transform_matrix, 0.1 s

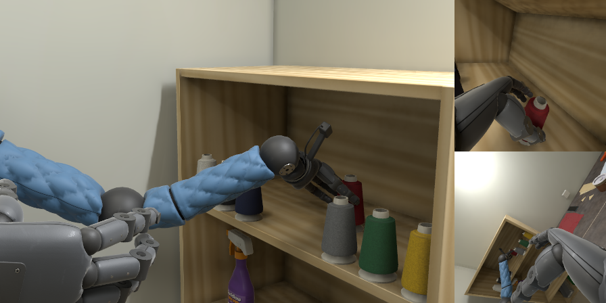R 458 -106 241, -19 98 0, 94 19 -29, 96, tips 17 -13 122, 29 106 124, 6 107 125, -18 107 121. L 674 611 76, 75 28 -61, 35 -94 0, 72, tips 17 -2 124, 28 -90 125, 6 -90 125, -16 -89 121. Camera 669 -489 371, -21 96 -19, 98 21 0
right matrix: 0.287 0.938 -0.194 0.458 0.057 0.186 0.981 -0.106 0.956 -0.293 0.000 0.241; gripper: 0.096; thumb: 0.017 -0.013 0.122; index: 0.029 0.106 0.124; middle: 0.006 0.107 0.125; ring: -0.018 0.107 0.121
left matrix: 0.568 0.350 0.745 0.674 0.212 -0.937 0.279 0.611 0.796 -0.001 -0.606 0.076; gripper: 0.072; thumb: 0.017 -0.002 0.124; index: 0.028 -0.090 0.125; middle: 0.006 -0.090 0.125; ring: -0.016 -0.089 0.121

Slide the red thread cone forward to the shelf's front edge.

right matrix: 0.286 0.938 -0.195 0.458 0.057 0.186 0.981 -0.106 0.956 -0.292 0.000 0.241
left matrix: 0.566 0.350 0.747 0.685 0.211 -0.937 0.279 0.616 0.797 -0.001 -0.604 0.075; gripper: 0.064; thumb: 0.017 -0.006 0.124; index: 0.028 -0.086 0.125; middle: 0.006 -0.085 0.125; ring: -0.016 -0.085 0.121
